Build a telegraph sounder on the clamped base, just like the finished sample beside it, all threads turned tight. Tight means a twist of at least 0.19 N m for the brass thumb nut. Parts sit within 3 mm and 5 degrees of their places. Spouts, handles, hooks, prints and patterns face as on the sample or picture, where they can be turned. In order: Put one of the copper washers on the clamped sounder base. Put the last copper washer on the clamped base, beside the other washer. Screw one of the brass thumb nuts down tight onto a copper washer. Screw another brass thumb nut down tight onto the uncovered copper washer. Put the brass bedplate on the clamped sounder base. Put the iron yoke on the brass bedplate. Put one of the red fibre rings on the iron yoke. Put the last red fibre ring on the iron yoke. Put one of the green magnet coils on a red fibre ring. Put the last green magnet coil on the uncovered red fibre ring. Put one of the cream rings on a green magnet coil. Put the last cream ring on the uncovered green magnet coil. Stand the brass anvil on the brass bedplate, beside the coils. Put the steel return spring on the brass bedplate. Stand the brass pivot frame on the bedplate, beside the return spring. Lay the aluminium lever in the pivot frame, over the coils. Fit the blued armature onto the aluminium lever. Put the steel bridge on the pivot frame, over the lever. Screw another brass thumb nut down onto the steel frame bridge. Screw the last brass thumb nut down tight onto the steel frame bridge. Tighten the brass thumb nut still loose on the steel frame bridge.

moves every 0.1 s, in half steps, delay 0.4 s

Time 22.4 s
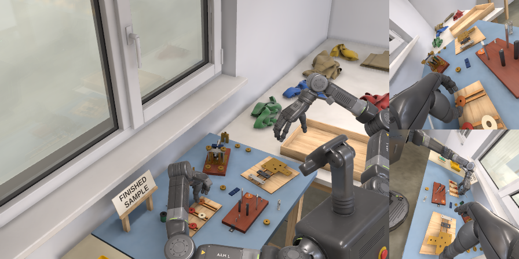C533 R588737600500600500411500455096t515488623i521606624m504606625r487607622l472604602e672727596 L496781563502600502451503413038t515479624i523427625m506427625r490460566l479461559e481754468

hold
L501504497501502502500
L502512496
L502520496
L501524497
L501524497
L501516497
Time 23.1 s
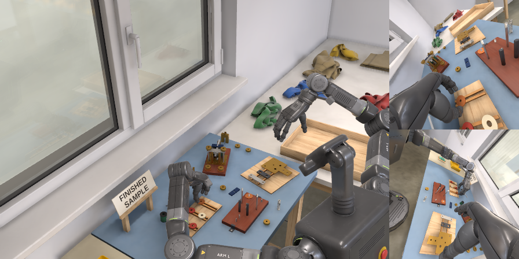C533 R588737600500600500411500455096t515488623i521606624m504606625r487607622l472604602e672727596 L496782563501600503450503414038t515479624i523427625m506427625r490460566l479461559e481755468

L501506497
hold
Lt500497500i500503500m500503500
Lt500495500i500505500m500505500
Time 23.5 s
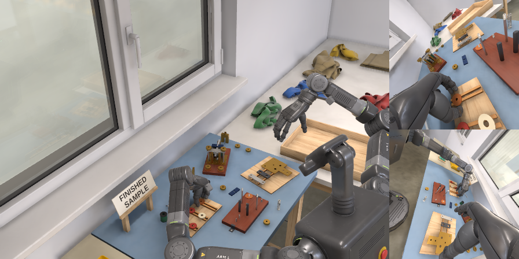C533 R588737600500600500411500455096t515488623i521606624m504606625r487607622l472604602e672727596 L496787563501600503450503414038t515479624i523427625m506427625r490460566l479461559e482757467

Lt500495500i500505500m500505500
Lt500495500i500505500m500505500
Lt500495500i500505500m500505500
Lt500495500i500505500m500505500
Lt500494500i500505500m500505500
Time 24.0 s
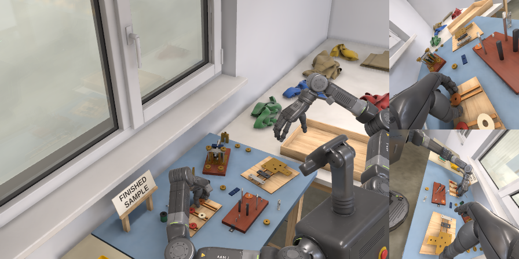C533 R588737600500600500411500455096t515488623i521606624m504606625r487607622l472604602e672727596 L496787563501600503450503414032t515477624i523430625m506430625r490460566l479461559e482757467

Lt500499500i500506500m500500499
Lt500493498i500502499m500503498
Lt501487496i499503498m500505498r500499498l500500498
Lt501484496i499504498m500506498r500500497
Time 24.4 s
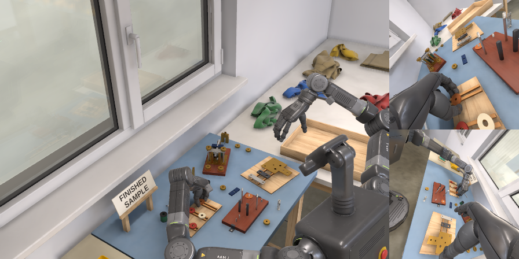C533 R588737600500600500411500455096t515488623i521606624m504606625r487607622l472604602e672727596 L496787563501600503450503414024t515475625i523436626m506435626r490460566l479461559e482757467

Lt501488497r500500497l501500497
Lr500500497
Lr500500497l501499498
Lr500500497l500500498
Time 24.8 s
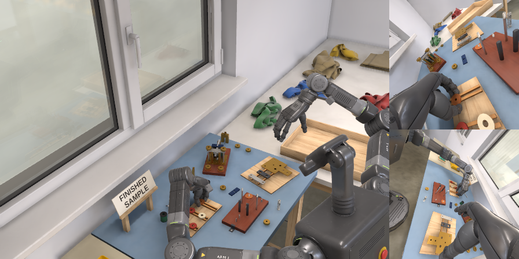C533 R588737600500600500411500455096t515488623i521606624m504606625r487607622l472604602e672727596 L496787563501600503450503414022t515473624i524437625m507435625r490460564l479461558e482757467

hold
L499492498r500499497l500500498
L499482498
L501466497l500499498
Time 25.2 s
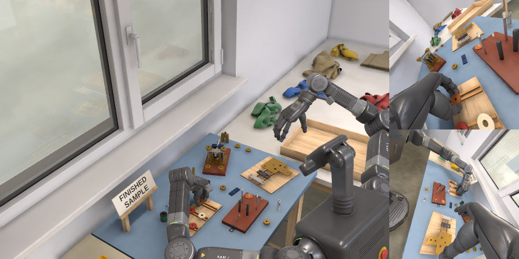C533 R588737600500600500411500455096t515488623i521606624m504606625r487607622l472604602e672727596 L496787563501600503450503414022t515473624i524437625m507435625r490460560l479460555e482757467

L503452498502502499500r499499498l500499498e500474507
L515436498502508499500
L530430496500516500500
L551442495500526500500r500498499l500499499
L565460496500532500500
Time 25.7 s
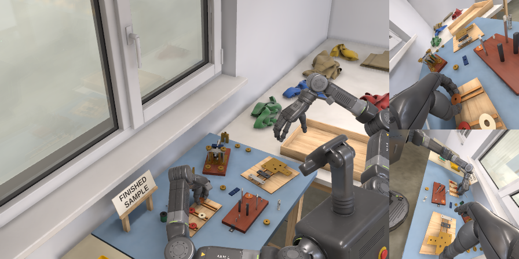C533 R588737600500600500411500455096t515488623i521606624m504606625r487607622l472604602e672727596 L496783563501600503450503414022t515473624i524437625m507435625r490459558l479460552e481754468

L573476494500536500500
L573478494500538500500
L575478493500538500500
L573478494500538500500e515488537
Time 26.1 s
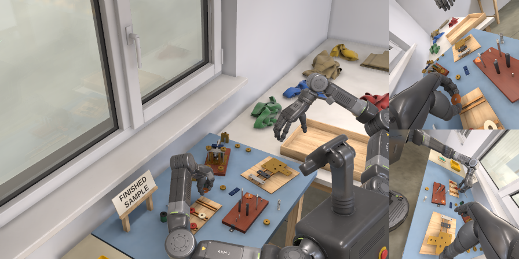C533 R588737600500600500411500455096t515488623i521606624m504606625r487607622l472604602e672727596 L503771563502600503438504422022t515473624i524437625m507435625r490458556l478459551e483750473

L571480495500536500500
L573480494499536498500
L573478494499538498500
L571478495500538500500
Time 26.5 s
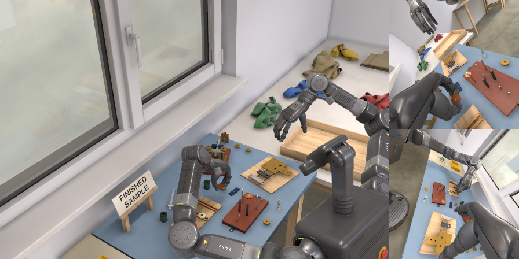C533 R588737600500600500411500455096t515488623i521606624m504606625r487607622l472604602e672727596 L519767562502600502419503441022t515473624i524437625m507435625r490457556l478458551e485748480

L573480494500536500500
L572482492500536500500
L569488494500536500500
L562500495499532498500e531496540
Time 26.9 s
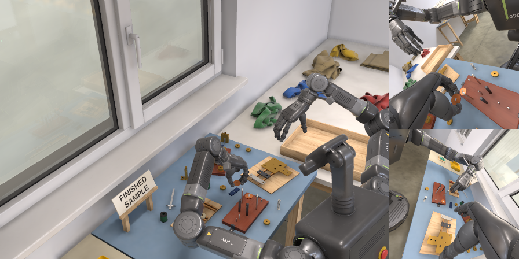C533 R588737600500600500411500455096t515488623i521606624m504606625r487607622l472604602e672727596 L534762561503600501406503465022t515473624i524437625m507435625r490457556l478458551e490746490

L548526495499524498500
L532546495502516499500
L514560496502508499500
L504564495
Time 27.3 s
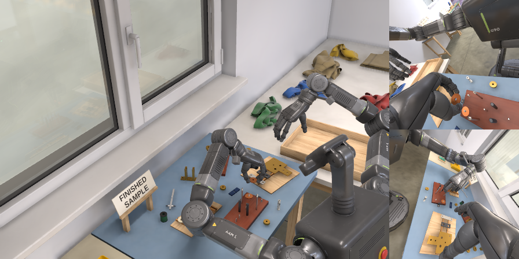C533 R588737600500600500411500455096t515488623i521606624m504606625r487607622l472604602e672727596 L551760561503600500400503493022t515473624i524437625m507435625r490457556l478458551e497745499

L500564496
L499558498e495530491
L499542498
L501526497
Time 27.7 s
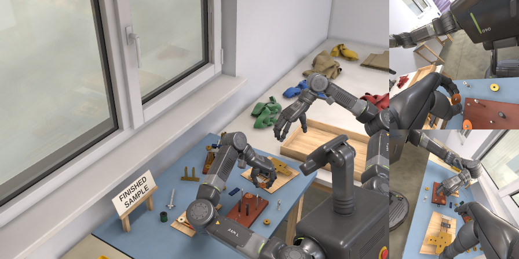C533 R588737600500600500411500455096t515488623i521606624m504606625r487607622l472604602e672727596 L555770561504600500400504501022t515473624i524437625m507435625r490457556l478458551e498752500

L501510497
hold
hold
hold
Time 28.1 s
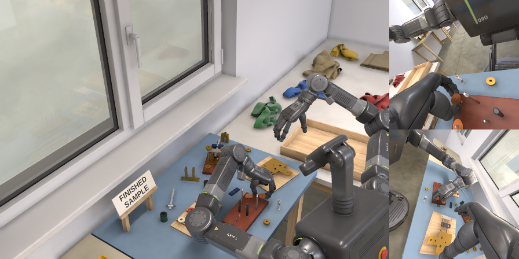C533 R588737600500600500411500455096t515488623i521606624m504606625r487607622l472604602e672727596 L555781560504600500400504500022t515473624i524437625m507435625r490457556l478458551e497757498

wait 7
L500504496
L500510496499500503500
L500512496
L500510496500500500500
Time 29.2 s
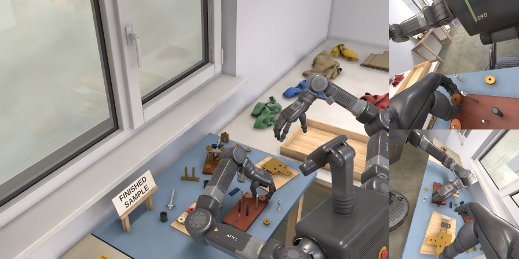C533 R588737600500600500411500455096t515488623i521606624m504606625r487607622l472604602e672727596 L555782561504600500400504500022t515473624i524437625m507435625r490457556l478458551e497758498

hold
L499502498
hold
Lt501488497i499506498
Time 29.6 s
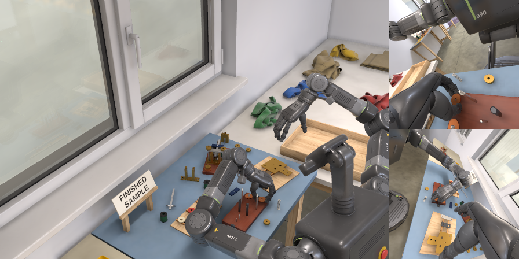C533 R588737600500600500411500455096t515488623i521606624m504606625r487607622l472604602e672727596 L555785560503600500400503500022t515473624i524437625m507435625r490457556l478458551e497759498

Lt501491498i499504499m499505498
Lt500497500i500501500m500502500
Lt500501500i500499500m500499500
Lt500502500i500499500
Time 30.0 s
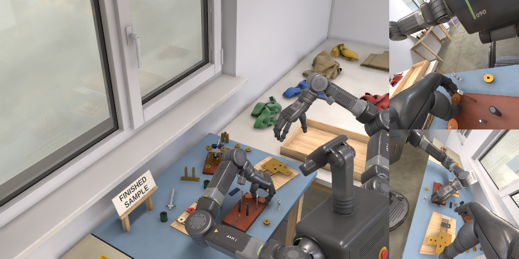C533 R588737600500600500411500455096t515488623i521606624m504606625r487607622l472604602e672727596 L555785560503600500400503500022t516472624i524437625m507435625r490457556l478458551e497759498

Lt500502500i500498500m500498500
Lt500503500i500498500m500498500
Lt500507500i500493500m500494500r500501501l500501501
Lt499509500i500492500m500493500r500501502
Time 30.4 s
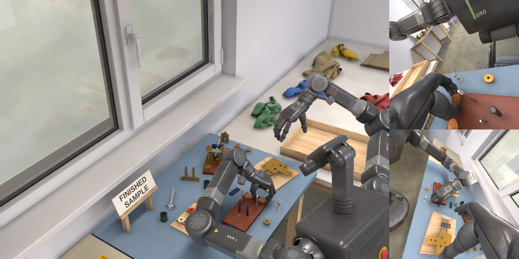C533 R588737600500600500411500455096t515488623i521606624m504606625r487607622l472604602e672727596 L555785560503600500400503500024t516474624i524435625m507434625r490457556l478458551e497759498

Lt499509500r500502506l500501504
Lt499508500r500501504l501502505
Lr500503504l501501506
Lr500502503
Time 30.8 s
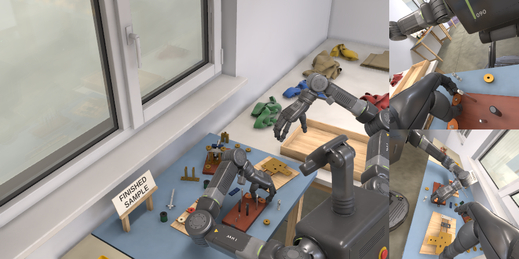C533 R588737600500600500411500455096t515488623i521606624m504606625r487607622l472604602e672727596 L555785560503600500400503500037t515479624i524428625m507427626r490458557l478459552e497759498

Lr500501503l501501502
Lt500503501l500500502
Lt500502501r500500502l500500501
Lr500499501
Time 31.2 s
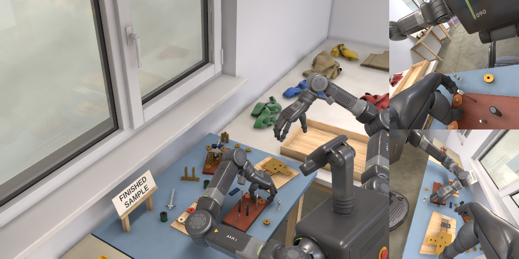C533 R588737600500600500411500455096t515488623i521606624m504606625r487607622l472604602e672727596 L555785560503600500400503500042t515483624i524426625m507426626r490461562l478461558e497759498

Rr500499500 Lr500499501
Ri501500500m501500500r500480501l501492504 Lt500501501r500499501
Ri502500500m502500500r501448487l503463506
Ri502500500r502439457l507439486
Rr502461448l506449460 Lt500501500
Rr502488463l504476457
Rr501499489l500497473
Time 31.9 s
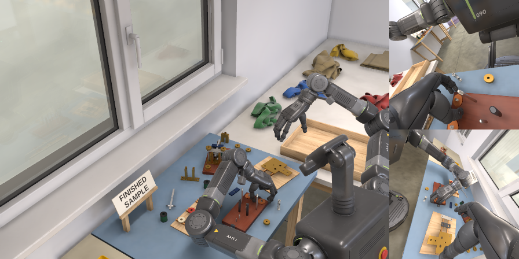C533 R588737600500600500411500455096t515488623i522605624m505606625r488579621l473589608e671727596 L555785560503600500400503500041t515482625i524426625m507426626r490460566l478461559e497759498

Rr500500498l500501490 Lt500501500
R500498496t500502501i500494501m500497500r500500497l500501496 L501500497t500500499
R497502490t500508501i500489501m500492500 L501492497
R492508482500498500500t500511501i501486500m500488500 L500480496
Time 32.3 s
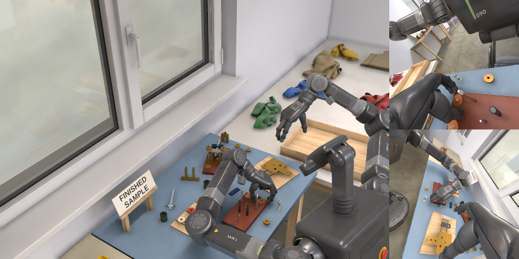C533 R588737600500600500411500455096t515488623i523606624m506606625r490540569l479538567e671727596 L555785560503600500400503500041t515482625i524426625m507426626r490460566l478461559e497759498

R484516465500496500500t500513501i501488500m500488500 L498460497t500498501
R478526448501494502500t500512500i500488500m500488500 L498442497t500498501
R468536431501492502500t500512500i500487500m500488500 L493422492500496500500
R462544420500490500500t500511500i500488500m500488500 L481412483500492500500e490448492
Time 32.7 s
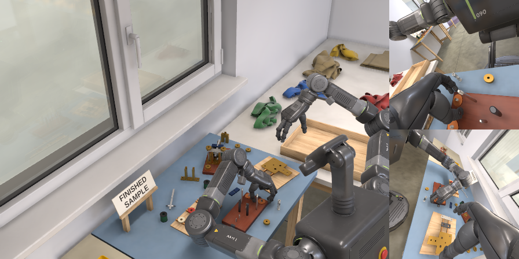C533 R587738599500600500411500455090t515493624i523596625m506600625r490540567l479539560e672727596 L555784560503600500400503500041t515482624i524426625m507426626r490460566l478461559e497758498

R458548413500490500500t500511500i500489500m501488500 L454424465500480500500
R459552411500490500500t500510500i500495500m501489500 L429444447500468500500
R458550409498490501500t500509500i500497500m500495500e470498508 L416462436498462501500
R458550409498490501500t500503500m500496500e461494509 L412468434498462501500
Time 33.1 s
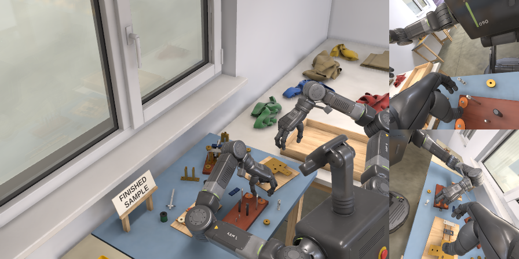C533 R581745586500600500413500450054t515511625i524577625m506582625r490540566l478539560e670729597 L553769559503600500400503498039t515480625i524426625m507426626r490460566l478461559e496750498

R460550412500490500500m500499500e453496511 L415470434499462503500
R460552412500490500500t500504499i500497499m500496499r500500499l500500499e442496511 L416472436501462502500
R460550412499490503500t500502500i500499500m500499500e435494508 L414472437500462500500
R458550413499490503500t500504500i500498500m500498500e429492505 L413470435498462501500
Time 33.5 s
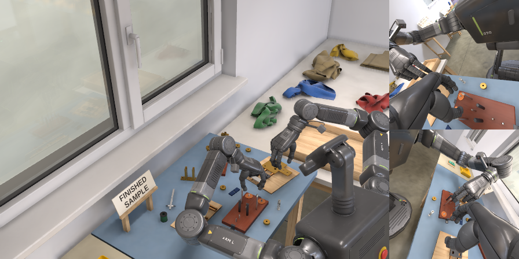C533 R572756568500600500417500444036t515521625i524571625m506573625r490540566l478539560e663728599 L536759547502600500404502473039t515480625i524426625m507426626r490460566l478461559e486746480

R459550415500490500500t500499500i500501500m500501500 L415470434498462501500
R463548418500490500500t500499500i500501500m500501500r500500501 L415470434498462501500
R472548433 L414472437498462501500e499488412
R481544456499496503500 L418472440499462503500
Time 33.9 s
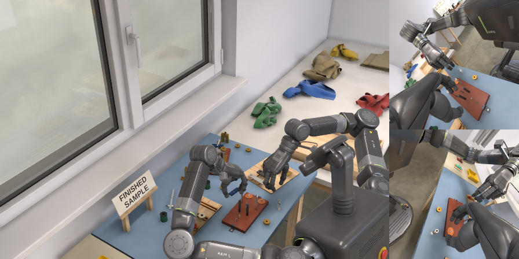C533 R564766552500600500421500438032t515523624i524570625m506570625r490540566l478539559e650727601 L520754536502600501413502450039t515480625i524426625m507426626r490460566l478461559e480745460

R491536477 L432474448499468503500
R500526493 L445480458498474501500
R503510501 L463486473498482501500
L478490483498490501500
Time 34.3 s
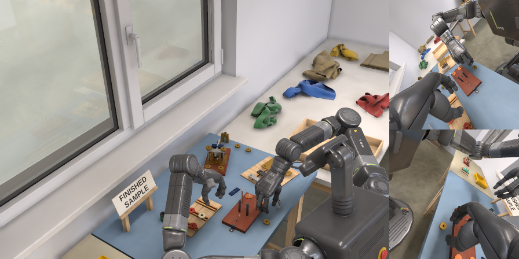C533 R557777536500600500425500434033t515523624i524570625m506571625r490540566l478539559e635727601 L502749522501600501431501428039t515480625i524426625m507426626r490460566l478461559e479743441

L493494492498496501500
R503498501
hold
hold
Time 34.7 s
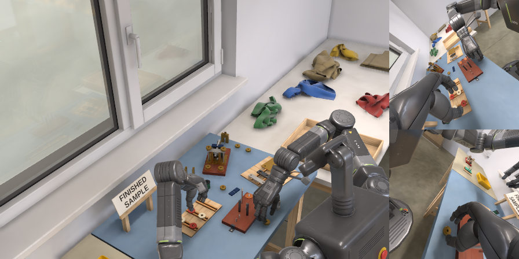C533 R556782534500600500425500433033t515523624i524570625m506571625r490540566l478539559e634728601 L491745514500600500444501417039t515480625i524426625m507426626r490460566l478461559e480742434

hold
hold
hold
hold
hold
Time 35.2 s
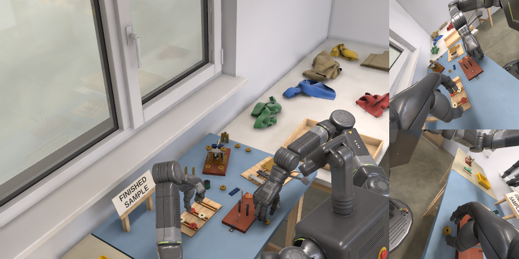C533 R556782535499600500425499433033t515523624i524570625m506571625r490540566l478539559e634728601 L490745514500600500445500417039t515480625i524426625m507426626r490460566l478461559e480742434

R504500502 L504496502
hold
L505498501
L504498500
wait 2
R503504501
R503514501500498500500
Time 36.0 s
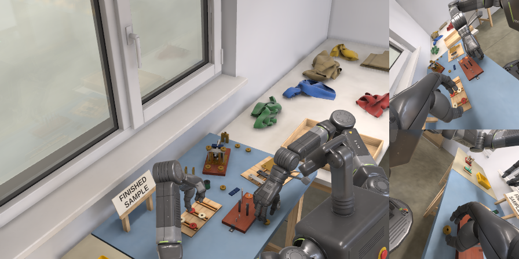C533 R556782535499600500425499433033t515523624i524570625m506571625r490540566l478539559e634729601 L491745514500600500445500417039t515480625i524426625m507426626r490460566l478461559e480742434

R500524500
R500528500
R502524499
R504516500500500500500
R504508500
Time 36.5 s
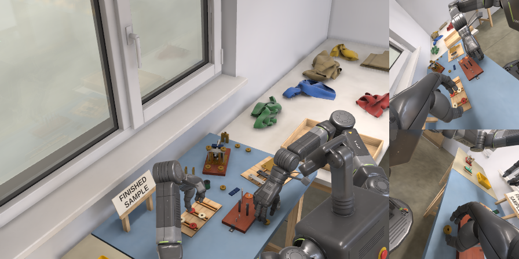C533 R556785535500600500426500433033t515523624i524570625m506571625r490540566l478539559e633730602 L491745514500600500445500417039t515480625i524426625m507426626r490460566l478461559e480742434

Re499494498
hold
R502498499t500503500i500498500m500498500
Rt500505500i500496500m500495500
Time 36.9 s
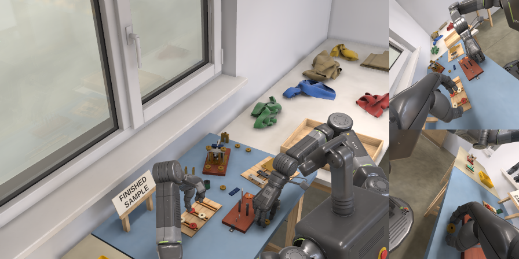C533 R556789535500600500426500433033t515523624i524570625m506571625r490540566l478539559e633733602 L490745514500600500445500417039t515480625i524426625m507426626r490460566l478461559e480742434

Ri500496500
Rt500504500i500496500m500495500
Rt500504500i500496500m500495500
Rt500504500i500496500m500495500
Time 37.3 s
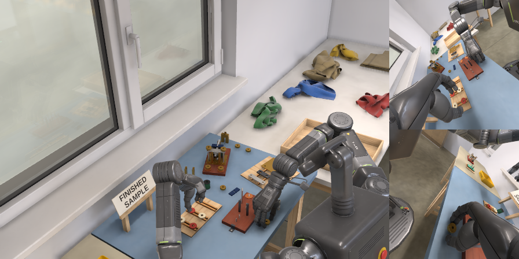C533 R556789535500600500426500433031t515524624i524569625m506570625r490540566l478539559e633731602 L490745514500600500445500417039t515480625i524426625m507426626r490460566l478461559e480742435

Rt499500500i500496500m500499500
Rt500501500i500499500m500499500
Rt500509498i499497499m500496498r500501499
Rt501518495i499494498m499492497r500500497l501500497
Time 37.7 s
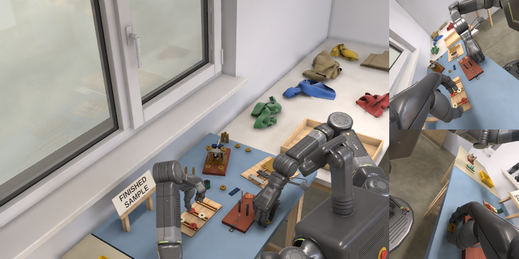C533 R556789535500600500426500433021t515528625i524564625m506564625r490540566l478539559e633731602 L491745514500600500445500417039t515480625i524426625m507426626r490460566l478461559e480742435

Rt502523492i498491497m499490496
Ri498490497m499490496r500500497
Rm500489495r500500497l501500498
Ri499489496r500500497l500500498
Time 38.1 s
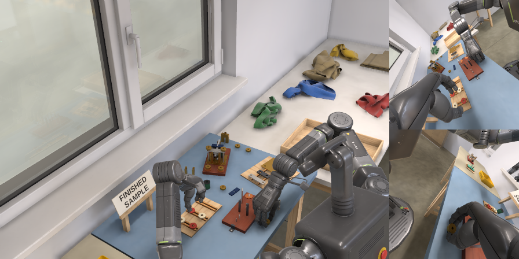C533 R556789535500600500426500433018t515530624i524563625m506562625r490540565l479539558e633731602 L491745514500600500445500417039t515480625i524426625m507426626r490460566l478461559e480742435

Rr500500497l500500498
Rt501520493r500500497l500500498
R503490501
R503482501i498490497r500501498l500501498
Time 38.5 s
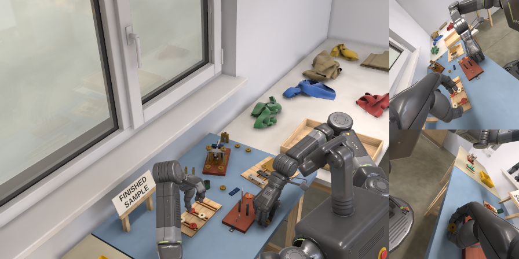C533 R556789535500600500426500433016t516531624i523563625m506562625r490540562l479540556e633731602 L491745514500600500445500417039t515480625i524426625m507426626r490460566l478461559e480742435

R502466499
R502454499
R502432499m499489496r499501499l500501499
R502416503
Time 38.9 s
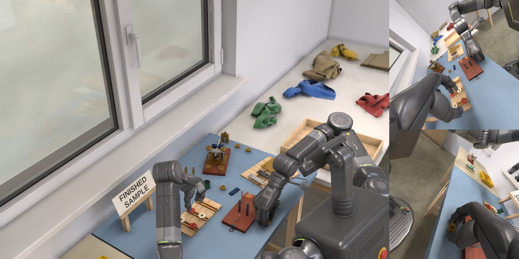C533 R556788535500600500426500433016t516531624i524562625m506562625r491540559l479540553e633731602 L490745514500600500445500417039t515480625i524426625m507426626r490460566l478461559e480742435

R502410522500502500500e519466493
R500418547500506500500r500501499
R498440575500510500500
R500472593499510498500
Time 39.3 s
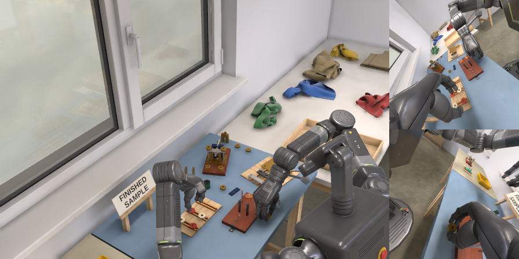C533 R556777535500600500426500433016t516531624i524562625m506562625r490541557l478541552e634726601 L490745514500600500445500417039t515480625i524426625m507426626r490460566l478461559e480742435

R499500592499510498500
R499520573500508500500
R500540544503506501500e517522506
R502556522e512518505
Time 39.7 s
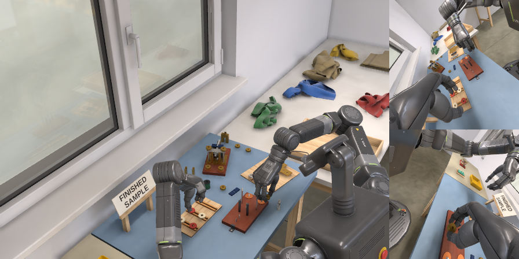C533 R555762547500600500423500437016t516531624i524562625m506562625r490542556l478541551e642725601 L491745514500600500445500417039t515480625i524426625m507426626r490460566l478461559e480742434

R501562506
R501558502
R502544499
R503526498
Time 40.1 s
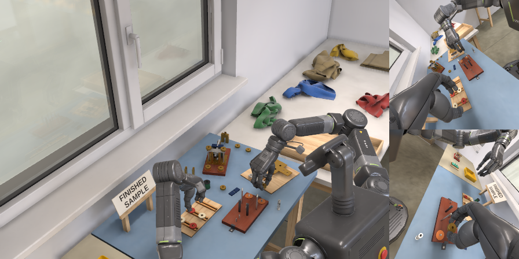C533 R555768560500600500420500441016t516531624i524562625m506562625r490542556l478541551e646730602 L491745514500600500445500417039t515480625i524426625m507426626r490460566l478461559e480742434

R502510499
hold
R502498499
Rt500520493i498489496r500501499
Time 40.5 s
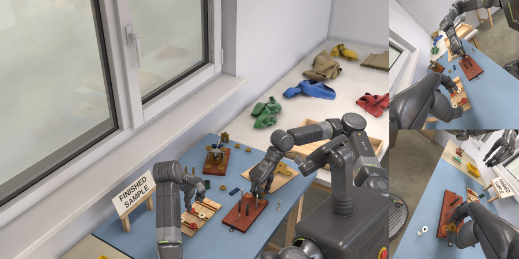C533 R555779561500600500420500441016t516531624i524562625m506562625r490542556l478541551e646734603 L491745514500600500445500417039t515480625i524426625m507426626r490460566l478461559e480742434

hold
hold
hold
hold
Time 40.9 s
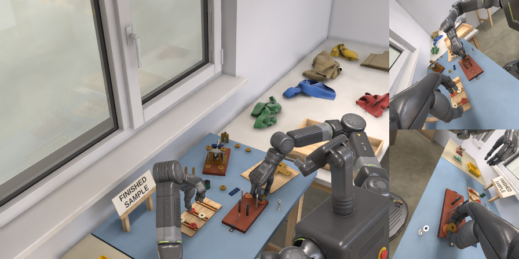C533 R555780561500600500420500441016t516531624i524562625m506562625r490542556l478541551e646734603 L491745514500600500445500417039t515480625i524426625m507426626r490460566l478461559e480742434

hold
hold
hold
R503502501498502501500
R503504501
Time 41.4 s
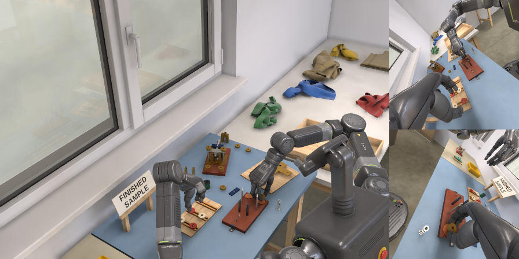C533 R555780561500600500419500441016t515531624i524562625m506562625r490543556l478541551e646734603 L491745514500600500445500417039t515480625i524426625m507426626r490460566l478461559e480742434

R502508499
R502510499
R502510499
R502506499
R502502499
hold
